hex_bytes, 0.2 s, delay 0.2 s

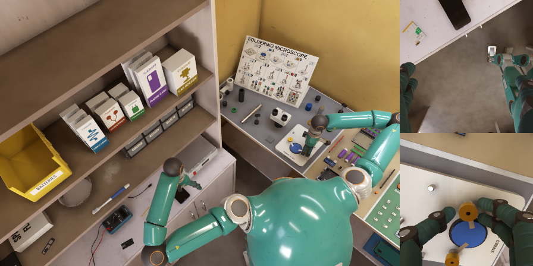R 431 1306 717, -1 100 -2, -47 -2 -88, 28, tips 0 -23 145, 12 22 146, -12 22 147. L -178 1145 451, 0 100 0, 98 0 19, 126, tips 0 75 145, 12 -74 147, -12 -74 147. Base. Camera 1350, -8 84 54, 100 9 0

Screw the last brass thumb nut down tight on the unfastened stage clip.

7F6803803803802273C5A800800800800800800800800800800800800800800800000800800800800800800800800800800800800
